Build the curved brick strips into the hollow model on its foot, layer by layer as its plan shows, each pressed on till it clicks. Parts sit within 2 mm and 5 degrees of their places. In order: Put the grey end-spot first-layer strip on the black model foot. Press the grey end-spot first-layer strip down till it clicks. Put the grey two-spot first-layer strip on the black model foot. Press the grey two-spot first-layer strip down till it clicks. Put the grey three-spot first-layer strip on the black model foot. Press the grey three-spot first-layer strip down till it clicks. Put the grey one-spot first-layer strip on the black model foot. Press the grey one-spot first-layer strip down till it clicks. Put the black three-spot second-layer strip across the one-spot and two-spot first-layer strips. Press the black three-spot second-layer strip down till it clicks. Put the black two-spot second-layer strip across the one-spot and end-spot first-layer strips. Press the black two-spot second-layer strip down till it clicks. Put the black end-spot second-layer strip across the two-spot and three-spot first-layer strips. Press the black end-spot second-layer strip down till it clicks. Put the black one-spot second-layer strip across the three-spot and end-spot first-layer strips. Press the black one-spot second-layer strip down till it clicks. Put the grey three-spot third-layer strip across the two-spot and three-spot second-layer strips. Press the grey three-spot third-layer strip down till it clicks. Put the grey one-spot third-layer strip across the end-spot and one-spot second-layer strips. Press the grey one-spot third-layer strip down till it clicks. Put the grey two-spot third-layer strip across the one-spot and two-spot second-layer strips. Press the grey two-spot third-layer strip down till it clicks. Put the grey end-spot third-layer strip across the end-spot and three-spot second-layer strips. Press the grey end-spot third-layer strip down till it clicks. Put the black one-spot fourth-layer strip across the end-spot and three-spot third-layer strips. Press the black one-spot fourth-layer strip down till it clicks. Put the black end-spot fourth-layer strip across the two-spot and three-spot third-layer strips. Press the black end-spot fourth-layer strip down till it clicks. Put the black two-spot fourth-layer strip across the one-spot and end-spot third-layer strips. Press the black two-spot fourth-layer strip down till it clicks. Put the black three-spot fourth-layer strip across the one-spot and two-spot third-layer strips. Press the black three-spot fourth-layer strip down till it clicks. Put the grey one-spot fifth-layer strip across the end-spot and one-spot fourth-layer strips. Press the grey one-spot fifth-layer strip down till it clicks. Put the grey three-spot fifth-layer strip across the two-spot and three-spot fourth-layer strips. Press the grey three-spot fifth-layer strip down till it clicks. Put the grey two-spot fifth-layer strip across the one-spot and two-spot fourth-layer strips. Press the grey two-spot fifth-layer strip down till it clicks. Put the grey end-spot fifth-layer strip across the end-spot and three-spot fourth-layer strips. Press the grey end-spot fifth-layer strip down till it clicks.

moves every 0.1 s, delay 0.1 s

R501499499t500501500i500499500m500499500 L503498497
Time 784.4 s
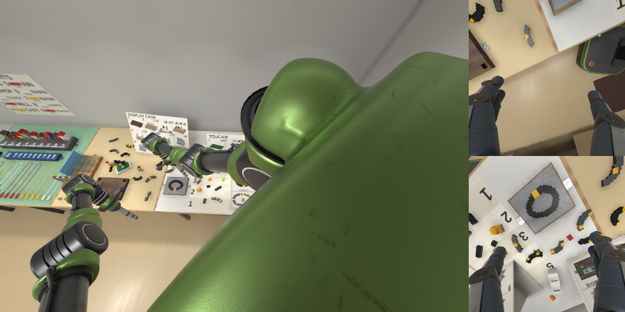C559 R410716355500600500416500555126t500425646i512574647m488574647e463630320 L359706294500600500584500445126t500575645i512426647m488426647e401612248 E443559

R501500499502500502500t500509500i500491500m500491500 L501499498502500502500
R501501499504500506500t500512500i500488500m500488500 L501500498505499505500
R501502499506500509500t500511500i500489500m500489500 L501501496508499507500
R504500500509499513500t500510499i500490499m500490499 L503500494510498510500
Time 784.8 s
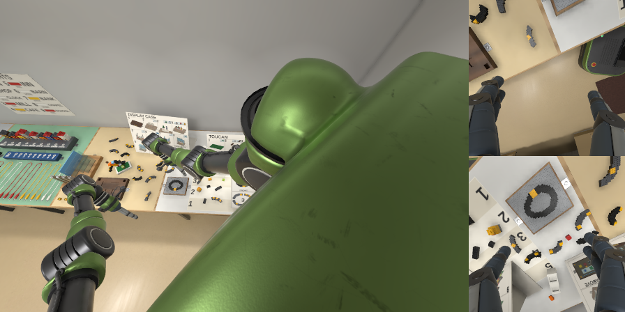C559 R410717355497600502416496555111t500435646i512564647m488564647e465632319 L359706294497600503584504446126t500575645i512426647m488426647e403617246 E443559

R510495500512499516500t500511500i500489500m500489500 L504499491513498513500
R517491500515499519500t500511500i500489500m500489500 L506499489516497515500
R528484504519498519500t500512500i500488500m500488500 L506501478518491515500
R544476511523496516500t500511500i500489500m500489500 L506505459517479511500
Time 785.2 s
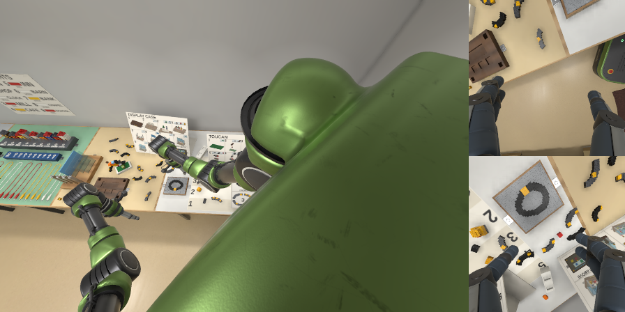C559 R412716356479597515419474552086t500447646i512551647m488551647e478644311 L360706292483597517583523450126t500575645i512426647m488426647e415636233 E443559

R559468518526495511500t500511500i500489500m500489500 L506509440515468504500
R568464523526495505500t500511500i500488500m500488500 L506512428511461497500
R571462525524495499500t500512500i500488500m500488500 L505513424507458491500
R570462526521495494500t500512500i500488500m500488500 L504514424504457487500
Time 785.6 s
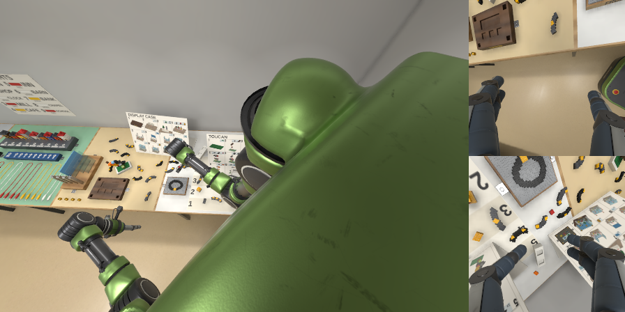C559 R429706363466586539421452537060t500461646i512538647m488538647e500655297 L360709274471593524593533486126t500575645i512426647m488426647e429650214 E443559

R570462527518495491500t500512500i500488500m500488500 L503514425501457485500
R570463527515494488500t500513500i500487500m500487500 L503514426499457484500
R571463527511494487500t500504499i500497499m500497499 L504513427498458483500
R571462527508494486500t500515495i500489497m500489497 L504513427497458483500
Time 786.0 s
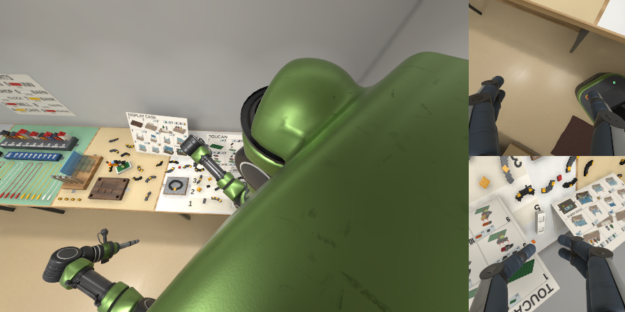C559 R452693372470580553414454522031t500476646i512524647m488524647e514657289 L361714249478597513593517533126t500575645i512426647m488426647e436654202 E443559

R568464526505494486500t500503499i500498499m500498499 L504512430496460483500
R561467524502494487500t500514495i500489497m500489497 L503511438496464485500
R550474520499495489500t500497502i500501501m500501501 L502509450496470488500
R538480516497496492500t500504500i500496500m500496500 L502507463497478492500
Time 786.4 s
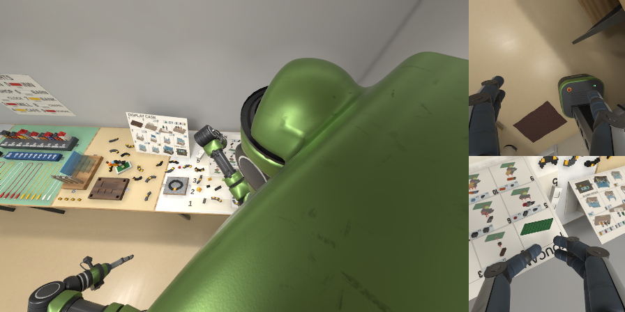C559 R473682381477581555407465513014t500486642i512517645m488517645e517657286 L362718227494600503571502570126t500575645i512426647m488426647e438655197 E443559

R526487511497498494500t500494503i500503502m500503502 L501505474498485495500
R514492506 L501502486499492497500
R507496502499500498500
hold
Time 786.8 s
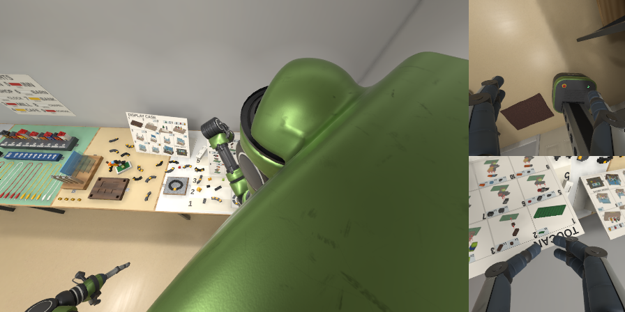C559 R481677384481584552405471511020t500481645i512518646m488518646e516657288 L363720219500600500558500581126t500575645i512426647m488426647e438655194 E443559

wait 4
L501499499
L502499499
hold
hold
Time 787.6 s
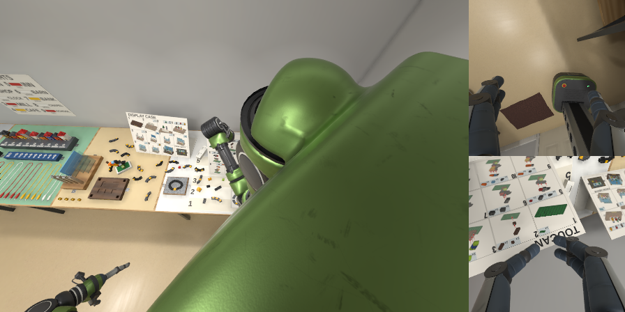C559 R482677384482584551405472512021t500480645i512519646m488519646e516657288 L363719218500600500558500581126t500575645i512426647m488426647e438655194 E443559

L501499499
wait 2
B500500498
B499499492
B499497483
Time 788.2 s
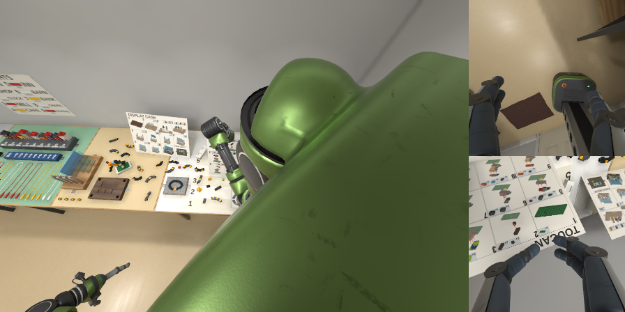C559 R482677384482584551405472512021t500480645i512519646m488519646e516657288 L363719218500600500558500581126t500575645i512426647m488426647e438655194 E443559

B498496473
B497495464
B496494454
B496492446
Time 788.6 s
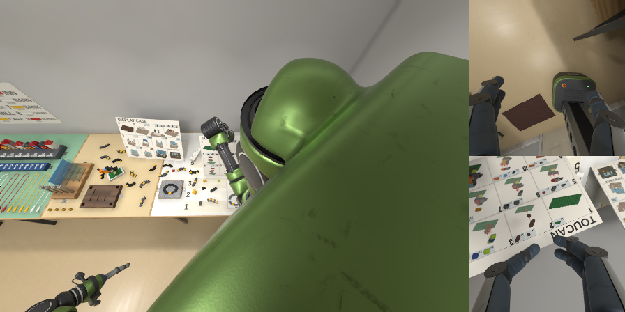C559 R482677384482584551405472512021t500480645i512519646m488519646e516657288 L363719218500600500558500581126t500575645i512426647m488426647e439655195 E443559

B496491438
B495490432
B494489426
B493489422
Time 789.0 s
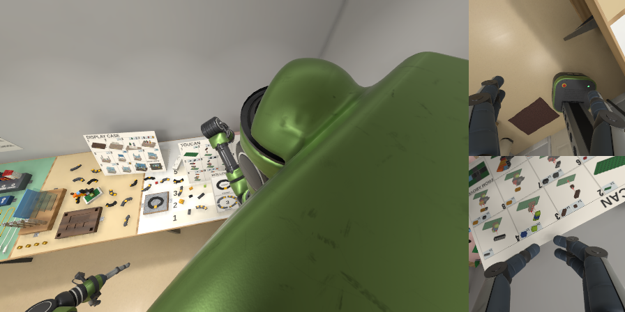C559 R482677384482584551405472512021t500480645i512519646m488519646e516657288 L363719218500600500558500581126t500575645i512426647m488426647e438655194 E443559

B493489418
B493488416
B493488415
B493488415
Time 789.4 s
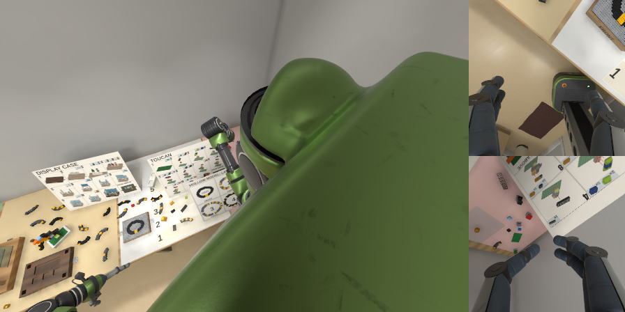C559 R482677384481584551405472512021t500480645i512519646m488519646e516657288 L363719218500600500558500581126t500575645i512426647m488426647e438655194 E443559

B493488416
B494488419
B494489422
B494490427
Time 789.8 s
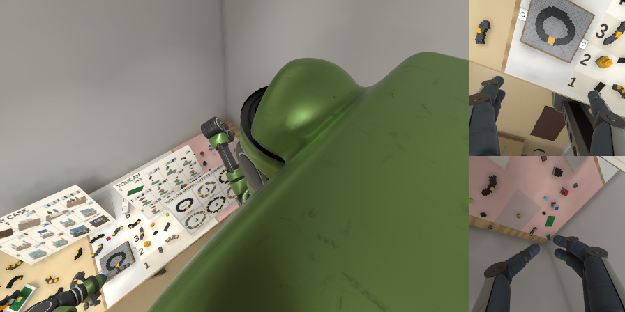C559 R482677384481584551405472512021t500480645i512519646m488519646e516657288 L363719218500600500558500581126t500575645i512426647m488426647e438655194 E443559

B494491433
R501499498 B495492440
B496492447
B497493455
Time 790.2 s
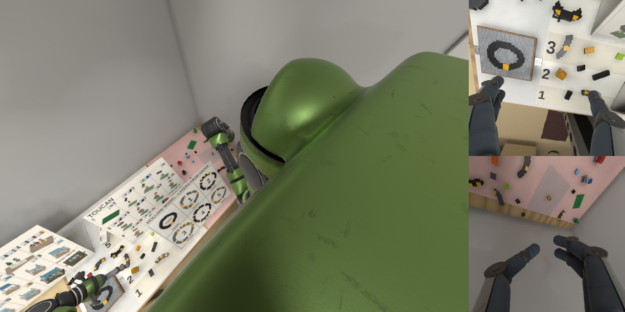C559 R482677384481584551405472512021t500480645i512519646m488519646e515657288 L363719218500600500558500581126t500575645i512426647m488426647e438655194 E443559

B498495465
B498497474
B499498484
hold
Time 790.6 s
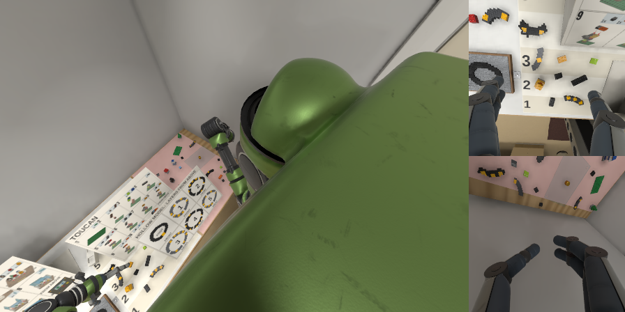C559 R481677384481584551405472512021t500480645i512519646m488519646e515657287 L363719218500600500558500581126t500575645i512426647m488426647e438655194 E443559

hold
hold
hold
hold
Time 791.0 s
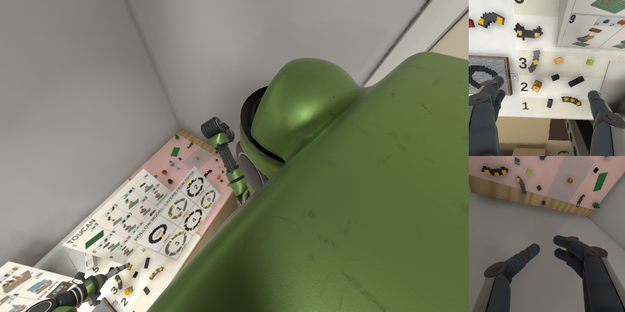C559 R482677384481584551405472512021t500480645i512519646m488519646e516657288 L363719218500600500558500581126t500575645i512426647m488426647e438655195 E443559

hold
E509500
E532500
E566500
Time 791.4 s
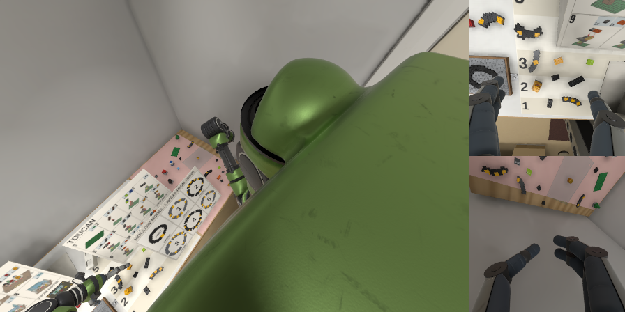C559 R482677384482584551405472512021t500480645i512519646m488519646e516657288 L363719219500600500559500581126t500575645i512426647m488426647e438655195 E443559

E600500
E627500
E641500
E640500
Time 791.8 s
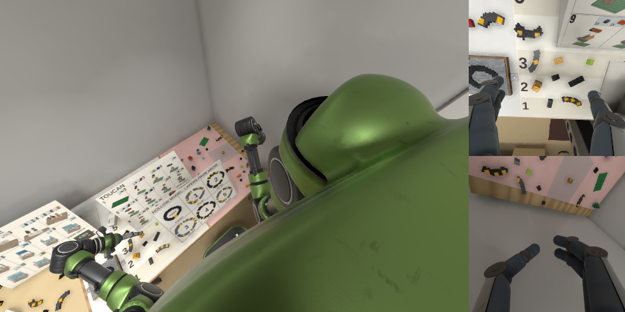C559 R534677380500584555414472543021t500480645i512519646m488519646e534657278 L366719265500600500582500557126t500575645i512426647m488426647e429655217 E463559

E625500
E597500
E560500
hold
